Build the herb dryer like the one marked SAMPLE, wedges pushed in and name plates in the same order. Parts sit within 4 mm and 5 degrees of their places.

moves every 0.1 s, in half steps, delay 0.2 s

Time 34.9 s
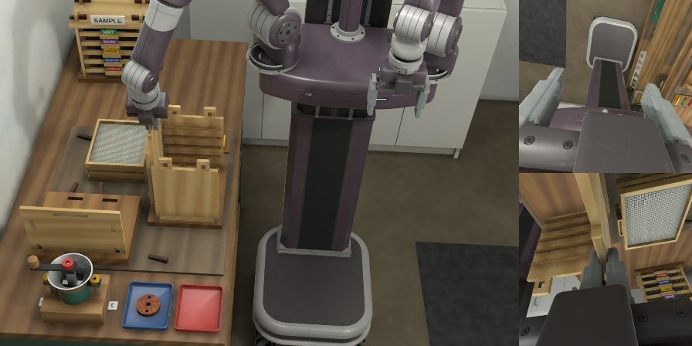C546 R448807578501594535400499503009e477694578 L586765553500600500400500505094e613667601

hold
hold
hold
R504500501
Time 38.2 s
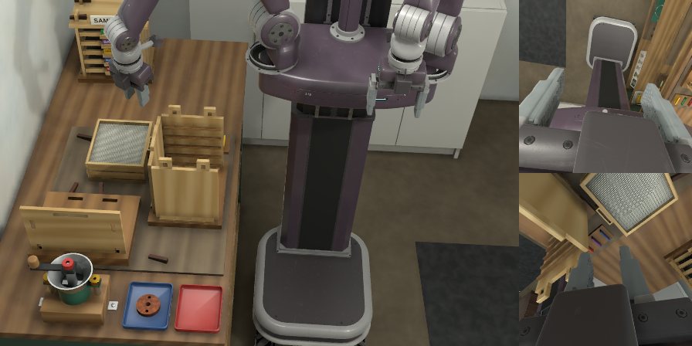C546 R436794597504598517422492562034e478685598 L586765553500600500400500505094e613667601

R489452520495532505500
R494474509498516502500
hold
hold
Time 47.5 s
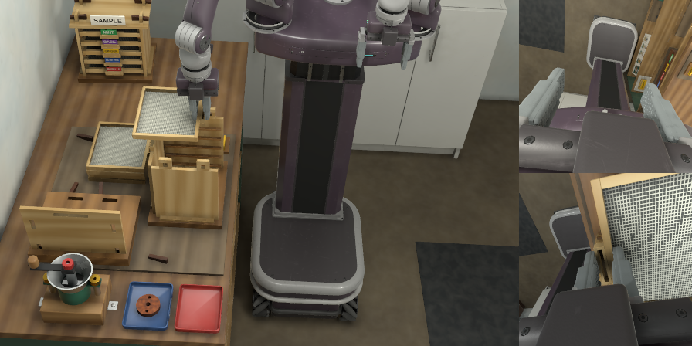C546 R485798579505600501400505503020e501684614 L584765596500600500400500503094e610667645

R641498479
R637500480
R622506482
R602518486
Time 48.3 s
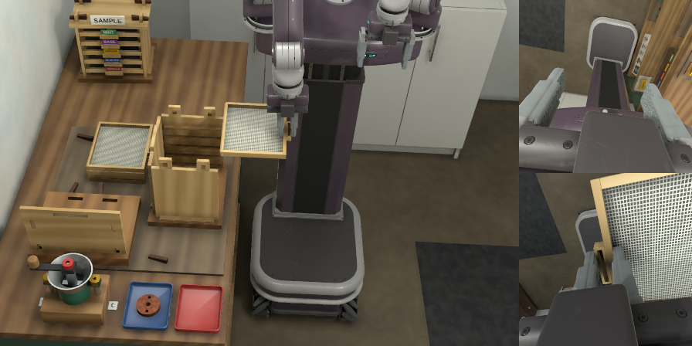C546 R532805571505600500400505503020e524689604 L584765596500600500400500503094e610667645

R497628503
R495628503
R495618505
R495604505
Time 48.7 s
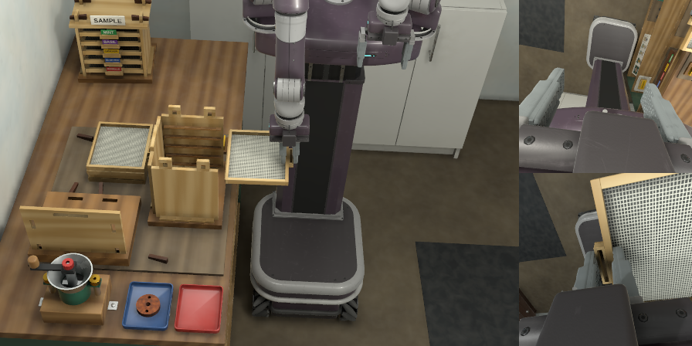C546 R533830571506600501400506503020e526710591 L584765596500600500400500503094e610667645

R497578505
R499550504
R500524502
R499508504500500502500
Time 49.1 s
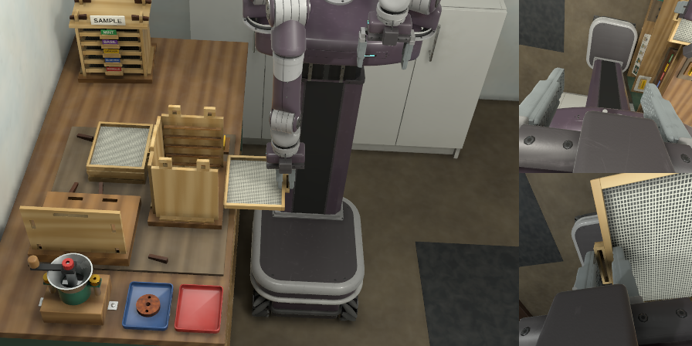C546 R532850571506600500400506503020e526726588 L584765596500600500400500503094e610667645

hold
hold
hold
hold
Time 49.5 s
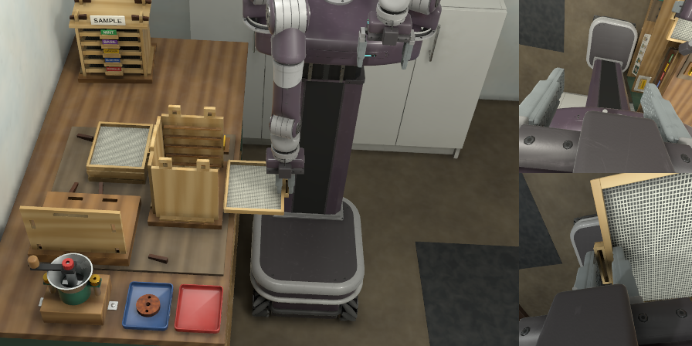C546 R532852571506600500400506503020e526727587 L584765596500600500400500503094e610667645

hold
R499500504
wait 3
R498496501
R491494502
R489494502
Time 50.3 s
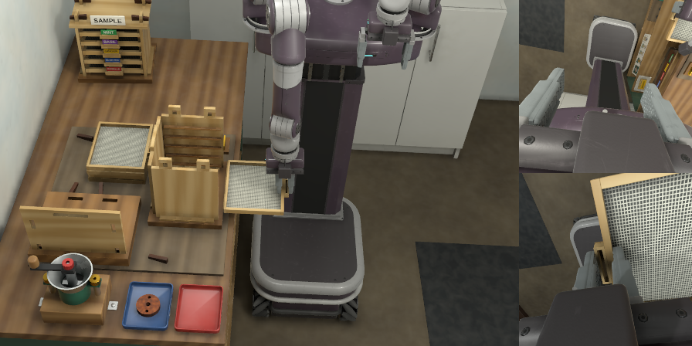C546 R532852571506600500400506503020e526727587 L584765596500600500400500503094e610667645

R489494502
R489494502
R489496502
R489498503
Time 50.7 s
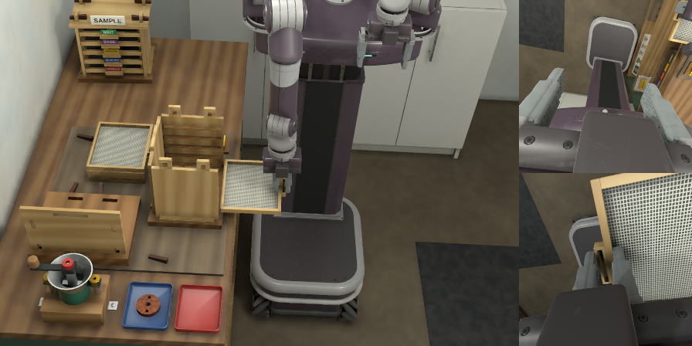C546 R529851571506600500400506503020e524726588 L584765596500600500400500503094e610667645

R489498503
R489498503
R491498502
R493498502
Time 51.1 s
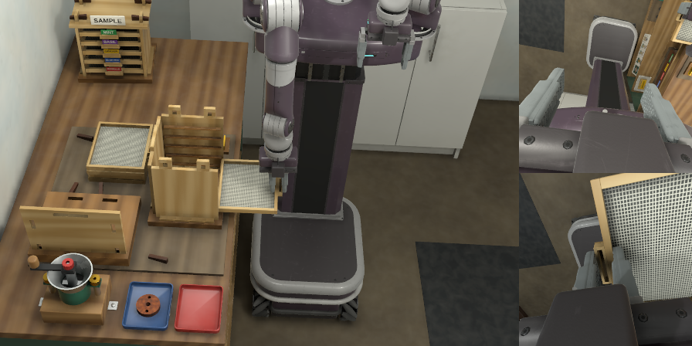C546 R527851571506600500400506503020e522726588 L584765596500600500400500503094e610667645

hold
hold
hold
R481500504
R458500504
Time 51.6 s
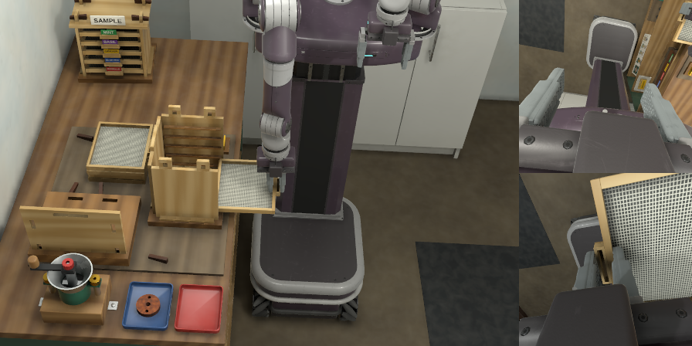C546 R526851571506600500400506503020e522726588 L584765596500600500400500503094e610667645

R437500505
R425502504
R420502505
R420502505
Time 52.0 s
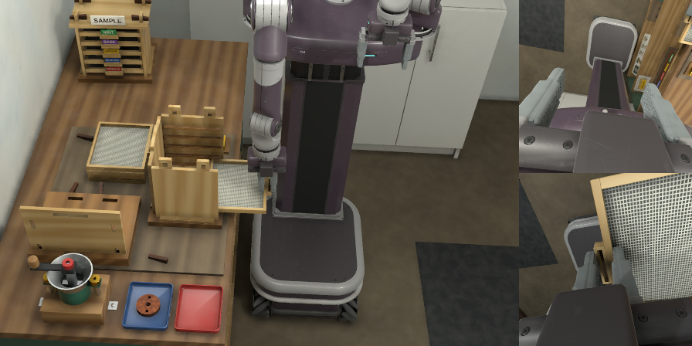C546 R517851572506600500400506503020e512727589 L584765596500600500400500503094e610667645

R422502506
R427502505
R441502506
R457502506
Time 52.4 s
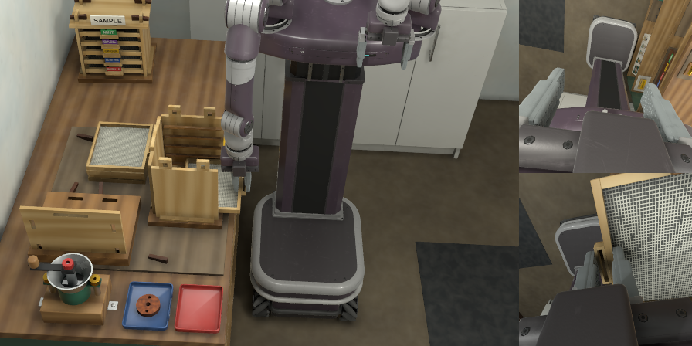C546 R500852572506600500400506503020e500728590 L584765596500600500400500503094e610667645

R468502503
R477502503
R489502503
R498500501500500500513
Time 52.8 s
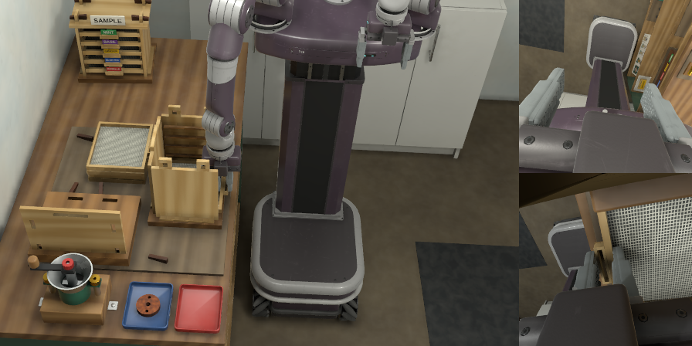C546 R491853572506600500400506503020e494729591 L584765596500600500400500503094e610667645

R502500500500500498500
hold
hold
hold
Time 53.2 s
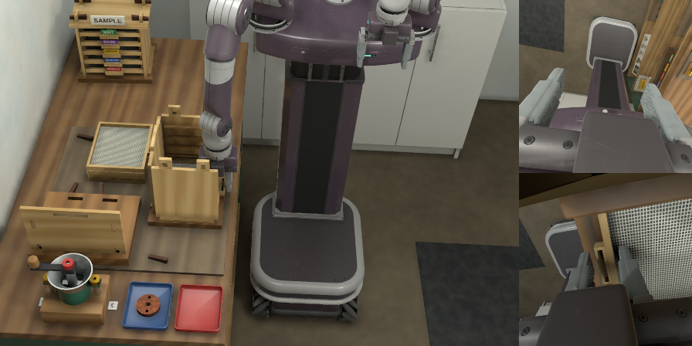C546 R490854573505600500400505503033e494730591 L584765596500600500400500503094e610667645

hold
hold
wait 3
R502478500
R504460501
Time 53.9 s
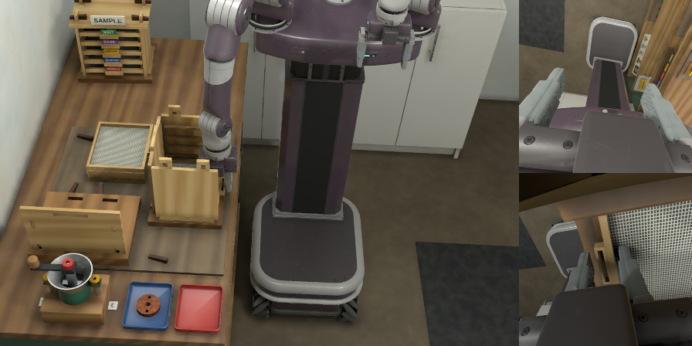C546 R490854573506600500400506503033e494730591 L584765596500600500400500503094e610667645

R513456505504500501500
R528462511508500502500
R555474518516498504500
R577488529521498505488
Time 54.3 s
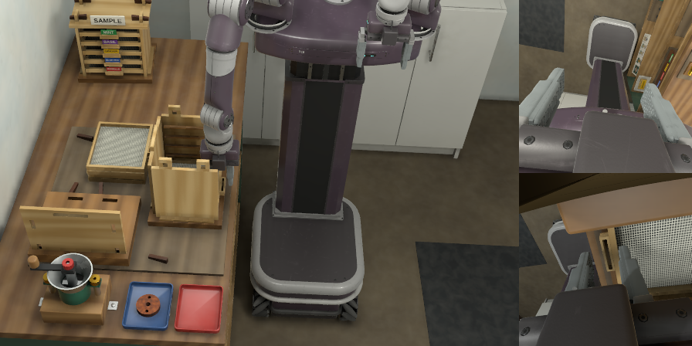C546 R493846573505600503400505503033e497722591 L584765596500600500400500503094e610667645

R573498546521498507500
R558502567516500504500
R536506591508500502500
R515508607
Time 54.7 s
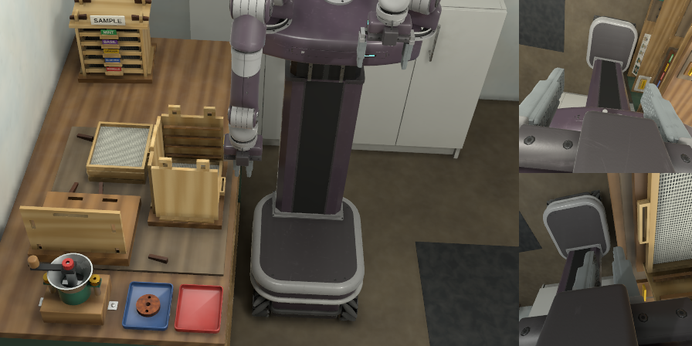C546 R507844582500599516400500503021e509720588 L584765595500600500400500503094e610667645

R503508614
R498508613
R489506604
R479504596
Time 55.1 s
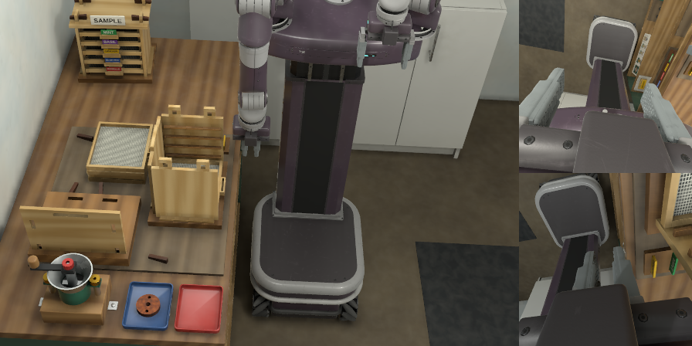C546 R509846605501599517400500502021e509720597 L584765596500600500400500503094e610667645

R456502572
R430498541e441502548
R406496514e422498518
R393494499e411496503 Le499498498
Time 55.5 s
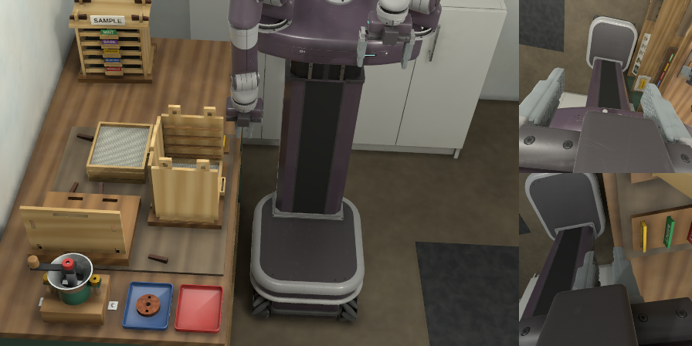C546 R500847620501599516400501503021e500721613 L584765596499600500400499503094e610667644

R392494495e418498507
R401494494
R425494496
R451496498
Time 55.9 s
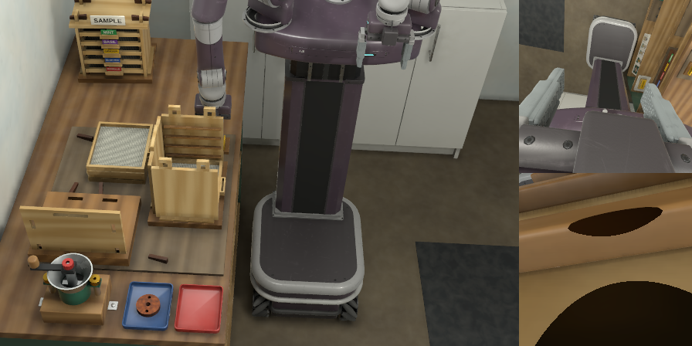C546 R479846619502599516400501503021e482720614 L584765596500600500400500503094e610666644

R475498500
R492498500
hold
hold
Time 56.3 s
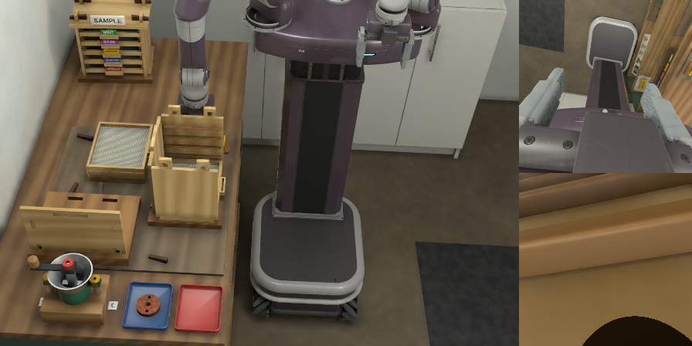C546 R472846619501599517400501503021e477720614 L584765596500600500400500503094e610666644

hold
hold
R501514502
R503530505
R504540507502500500500
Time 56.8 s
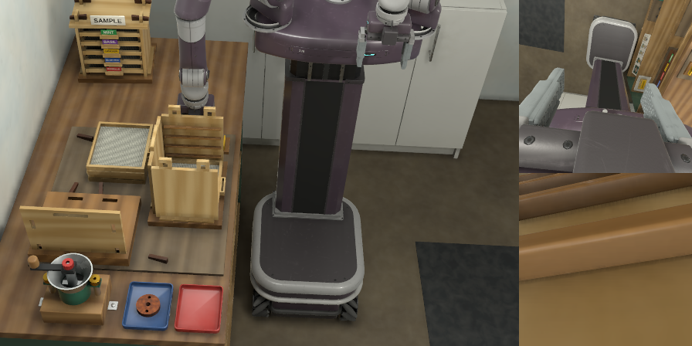C546 R472846619501599517400500502021e477722614 L584765596500600500400500503094e610666644

R502540507
R502532507500500500500
R503524505
R503520505
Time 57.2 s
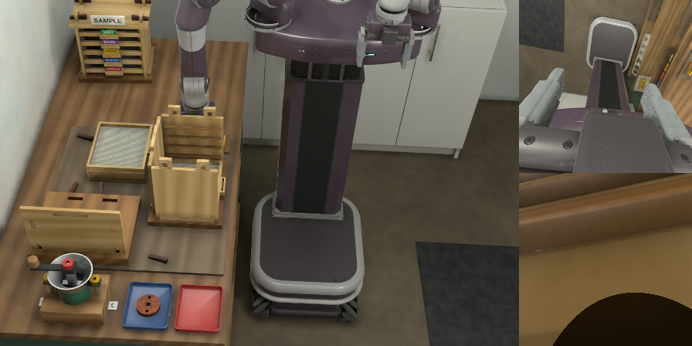C546 R472855620501598518400500503021e477730615 L584765596500600500400500503094e610666644

R501518504
hold
hold
hold
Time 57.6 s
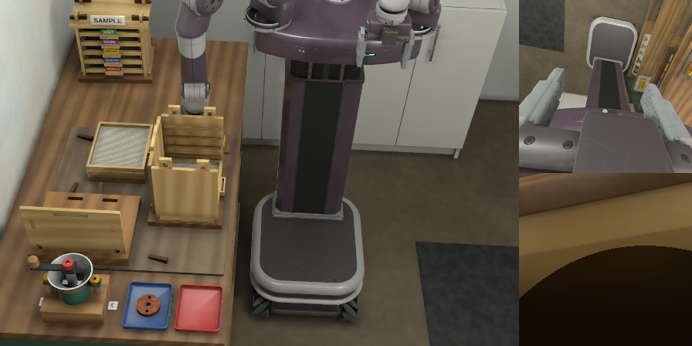C546 R472859621501598518400501502021e477734615 L584765596500600500400500503094e610666644

R502498500500500500480
R502500500
hold
hold
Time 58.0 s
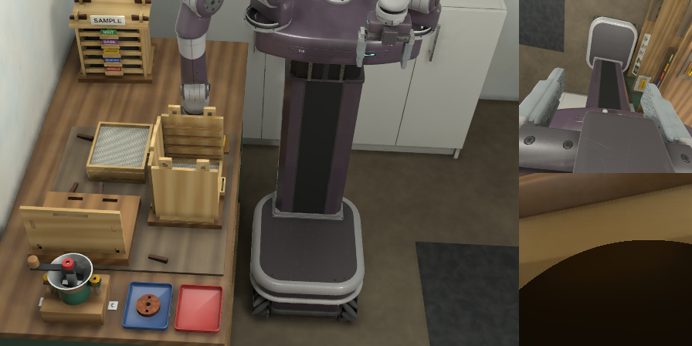C546 R472859621501598518400501503003e477734615 L584765596500600500400500503094e610666644

hold
hold
R502480500
R504462501
R516456502
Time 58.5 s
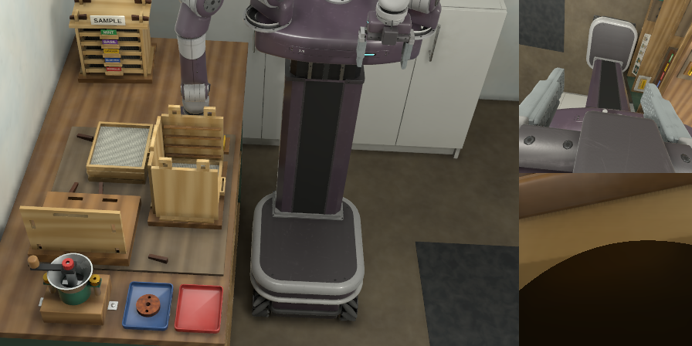C546 R472858621501598517400500502003e477732615 L584765596500600500400500503094e610666644

R538462503
R570474500
R595486498
R610492498e581490479 Le500502500
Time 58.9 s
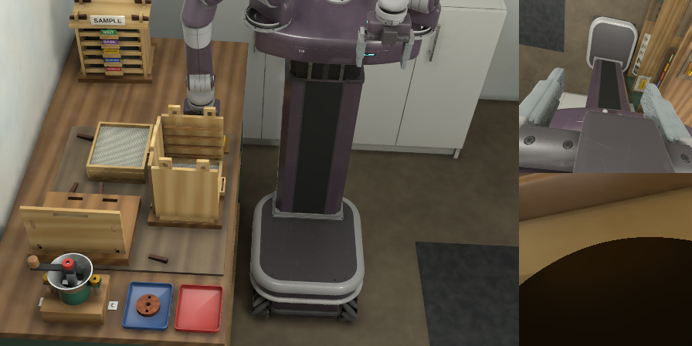C546 R480850621500598518400500502003e484725615 L584765596500600500400500503094e610666644

R613492499e583492471 Le500504500
R604490488e577490461 Le501504502
R585488471e567490446 Le501504502
R553486441e542486420 Le501502502
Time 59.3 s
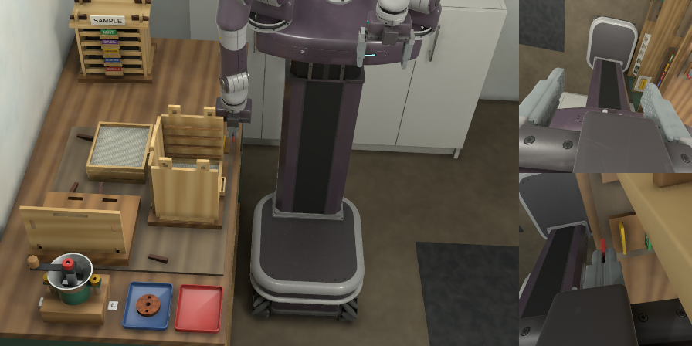C546 R502848619499598518400499502003e503723610 L584765596500600500400500503094e610667644

R525484413500500500500e522484400 Le500502500
R503484394502502507500e520486400 Le500502500
R490486389504502515500e527490422 Le502502500
R482486389506502526500e537500449
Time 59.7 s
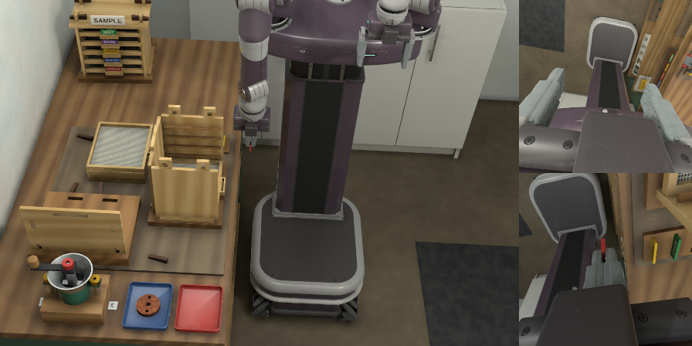C546 R508845603498598519400497503003e510719592 L584765596500600500400500503094e610667645

R476486393506500534500e543510467
R472490411507500532500e530522476 Le499496498
R465498432504502526500
R457506455502502517500
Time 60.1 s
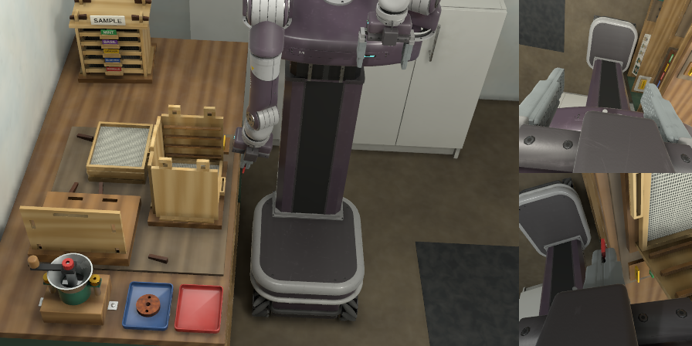C546 R504843581478594524403477503003e517721583 L584765596500600500400500503094e610667645

R451512472
R455514483499498504500
R463512491
R478506497
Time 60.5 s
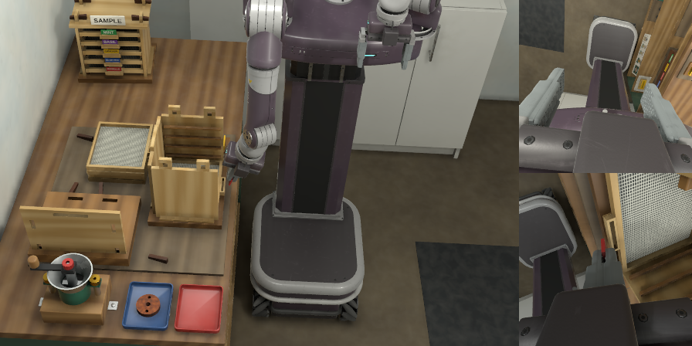C546 R494846574471592526405469503003e513727581 L584765595500600500400500503094e610667645

hold
R500498500
hold
hold
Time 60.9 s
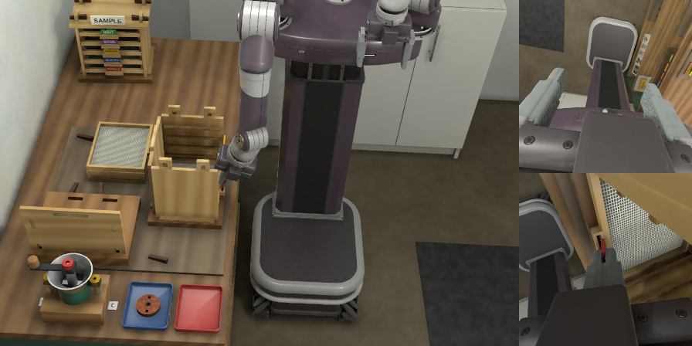C546 R492847573470592526405469503003e511728580 L584765596500600500400500503094e610667645

R501496502498500500500
hold
R501500502
R501506502
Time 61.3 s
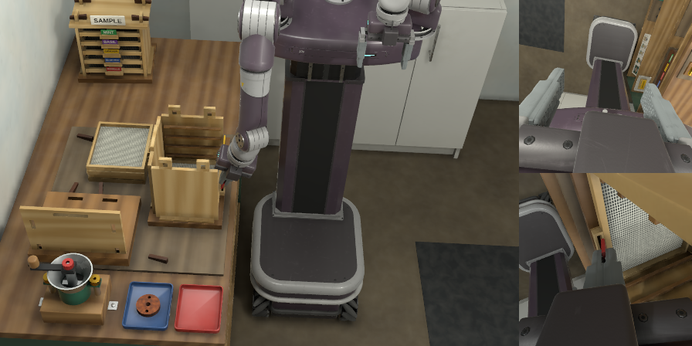C546 R492846573471592525405469503003e511727581 L584765596500600500400500503094e610667645

R504508501
R504504499
R503500497499500496500
R500500498498500489500
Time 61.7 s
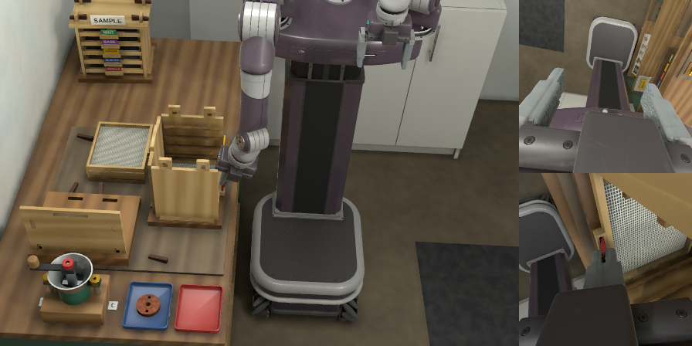C546 R492848573471592525405469503003e511729580 L584765596500600500400500503094e610667645

R500502500496500483500
R498502501493500478500
R495502503494500476500
R495502503494498474500
